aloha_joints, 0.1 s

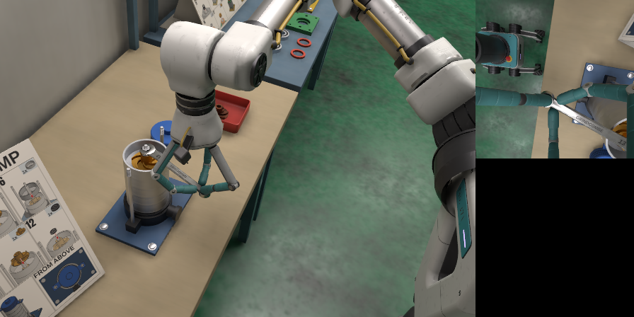R joints 121 36 -102 122 115 -81 106, 470 -55 947, -12 6 -99, 90 -41 -13, 10, tips 0 -11 166, 10 4 167, -12 5 167. Torso joints 264. Base. Camera 328 430 1573, 12 -69 -71, -95 -29 12
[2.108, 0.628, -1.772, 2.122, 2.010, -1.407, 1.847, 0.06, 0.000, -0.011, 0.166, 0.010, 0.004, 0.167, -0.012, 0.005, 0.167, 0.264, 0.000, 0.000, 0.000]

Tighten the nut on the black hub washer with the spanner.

[2.110, 0.590, -1.778, 2.091, 2.012, -1.393, 1.948, 0.00, 0.000, -0.011, 0.166, 0.005, 0.003, 0.164, -0.006, 0.004, 0.165, 0.264, 0.000, 0.000, 0.000]
